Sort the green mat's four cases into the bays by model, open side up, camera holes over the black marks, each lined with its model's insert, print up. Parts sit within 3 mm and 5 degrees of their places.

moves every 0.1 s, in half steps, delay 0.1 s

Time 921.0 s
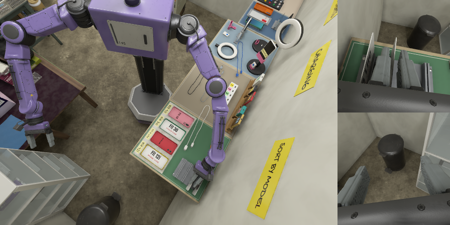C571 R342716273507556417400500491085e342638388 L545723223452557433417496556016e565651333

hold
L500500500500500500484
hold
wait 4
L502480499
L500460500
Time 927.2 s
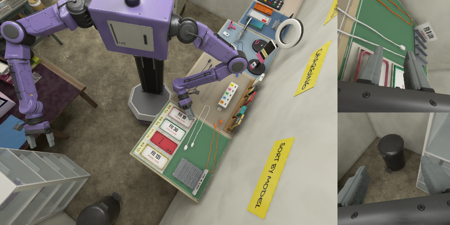C571 R342716273507556417400500491085e342638388 L552724314539540417454430445036e596651369

L530482338512548474500
L528480339511554473496
L523480341512558470500
L520476345510560469497
L516476351509562467500
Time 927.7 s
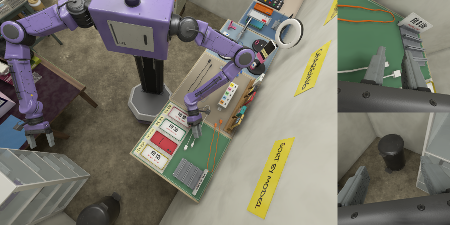C571 R342716273507556417400500491085e342638388 L558721284520542412429444457029e599643369

L514474356506564466500e492502484
L510472365505566464500
L507472373505568464500
L504472381504570465500
L502472386504570465497
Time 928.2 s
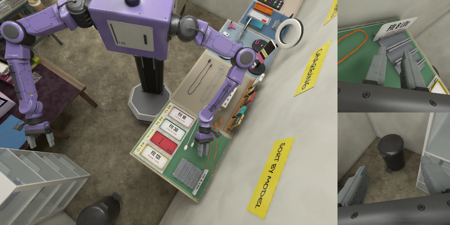C571 R342716273507556417400500491085e342638388 L561717258494545411408463488026e597643366

L498474393502570466500
L497474400502568466500
L495476410500566467500
L495482423501562469500
L495494438501554473500
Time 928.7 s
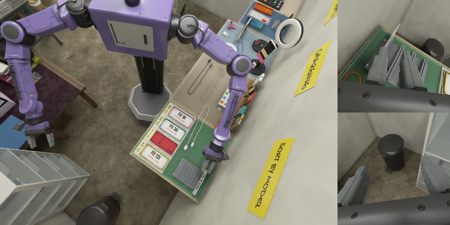C571 R342716273507556417400500491085e342638388 L561712237467551421406483529023e591644354

L493504452499546478500
L495514469499532485500
L497518484500520491500
L498516492
hold
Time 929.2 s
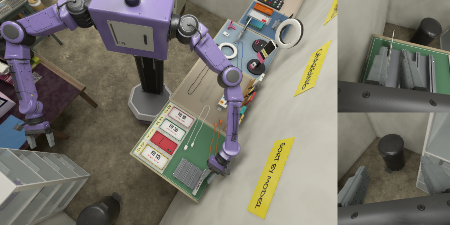C571 R342716273507556417400500491085e342638388 L560712228453557433416496555023e580648342

hold
hold
hold
hold
L502512499499500498500
L501524497499500498496
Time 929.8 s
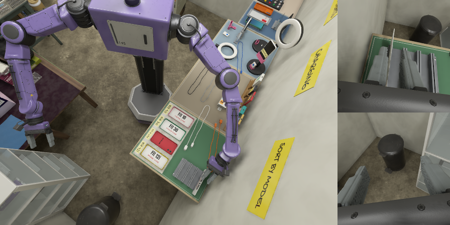C571 R342716273507556417400500491085e342638388 L560714228452557433417496556023e578649341

L501540497
L500548496497500499497
L499546498
L500540500
hold
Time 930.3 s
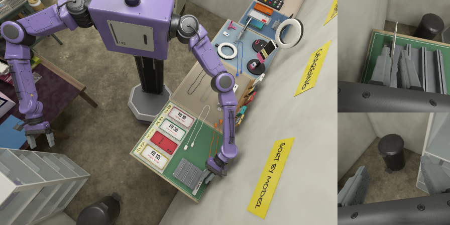C571 R342716273507556417400500491085e342638388 L560721227453557433417497556016e574653339

hold
hold
L500502500
hold
L500500500500500500484
L500500500
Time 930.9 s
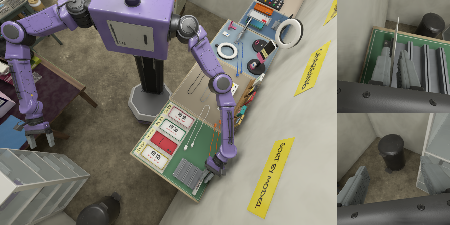C571 R342716273507556417400500491085e342638388 L560723227453557433417498556016e572655339

hold
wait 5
L501498497
hold
hold
hold
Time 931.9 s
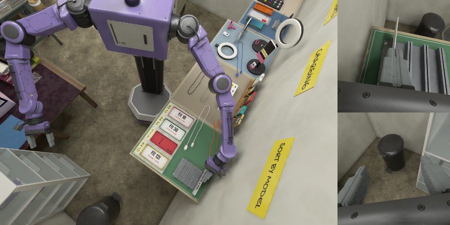C571 R342716273507556417400500491085e342638388 L560723227453557433417497556000e572655338

L504500498
hold
hold
L502480499499500498500
L500460500
L490438507499496503500
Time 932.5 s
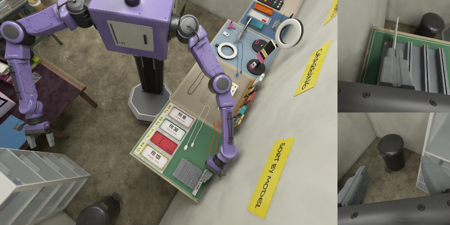C571 R342716273507556417400500491085e342638388 L560721227453557433417497556000e573654339

L473428517498492510500
L443440538496482520500e580460558
L414456558495474531500
L395476573493464536500
L388488581494456540500
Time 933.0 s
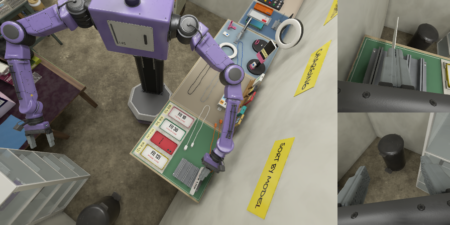C571 R342716273507556417400500491085e342638388 L552712232454551428413490549000e583648346

L390498585494452540500
L396502584496450539500e521560563
L407502583497446537500e507568552
L416500581496444535500e495562537
L420502579496440535500e484562523
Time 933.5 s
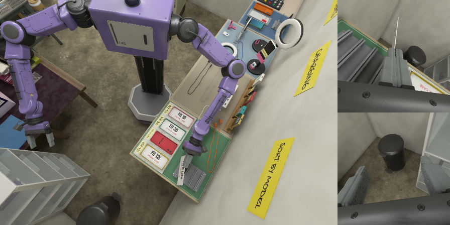C571 R342716273507556417400500491085e342638388 L533712247468539414407470521000e590654358

L425504579496440535500
L431504579497438532500
L436506581499438531500
L443508582501436530500
L448510582501436530500
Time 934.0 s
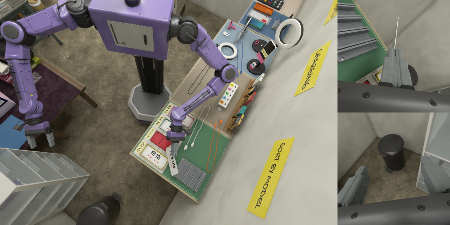C571 R342716273507556417400500491085e342638388 L518712262498533406416449484000e584668361

L451512580502436528500e419586496
L453514579504434527500
L458518579506434526500
L461524578506434526500
L468534573506440522500
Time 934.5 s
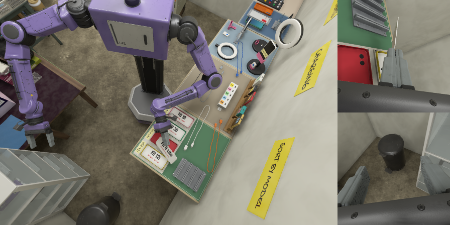C571 R342716273507556417400500491085e342638388 L510714275527536411437437455000e572680360

L475542560506450517500
L483546543503464512500
L490546525e460524510
L497536512502490504500
hold
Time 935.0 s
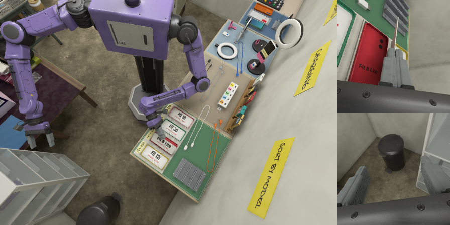C571 R342716273507556417400500491085e342638388 L506722285546542422457433439000e558689360

hold
hold
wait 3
L498508501
L498516501
L498522501
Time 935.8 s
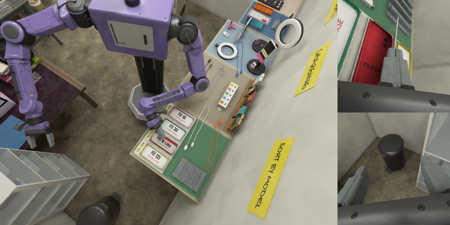C571 R342716273507556417400500491085e342638388 L506724285546543422458433438000e557690360

L498520501
L500514500
L500508500500500500540
L500504500500500500540
L500502500500500500540
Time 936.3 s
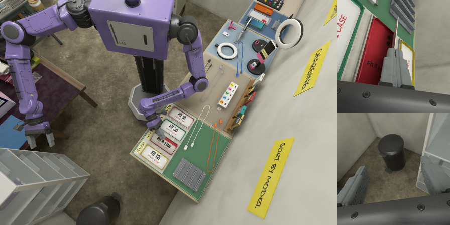C571 R342716273507556417400500491085e342638388 L505727285546542422458433439002e556690361

L500500500500500500515
hold
hold
hold
hold
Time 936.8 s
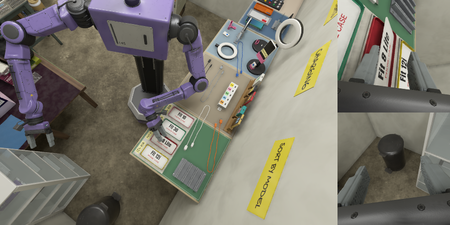C571 R342716273507556417400500491085e342638388 L505727285546542422458433438048e556690361

L507502510
L514502520
L520502528
L520496528500500500518
L509474509
L496450486499500498527e498496492
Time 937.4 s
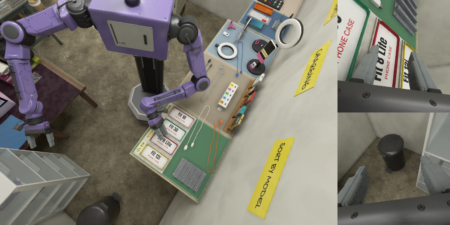C571 R342716273507556417400500491085e342638388 L508727288546543422458433438063e559690362

L480428461
L469416444500500500504
L464418437
L466428441
L472446454500500500500
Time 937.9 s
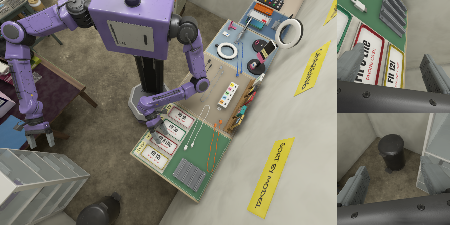C571 R342716273507556417400500491085e342638388 L505716282546542422458433439094e557689358

L482462466
L489478481
hold
hold
hold
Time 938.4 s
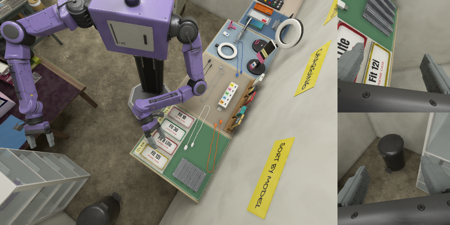C571 R342716273507556417400500491085e342638388 L501708276547542422458433438094e552687353

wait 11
L498500501
hold
hold
L500500500
hold
hold
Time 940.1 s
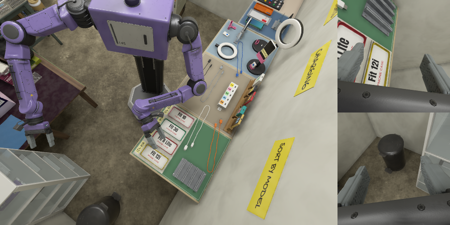C571 R342716273507556417400500491085e342638388 L501708276546542422458433439094e552687353

done
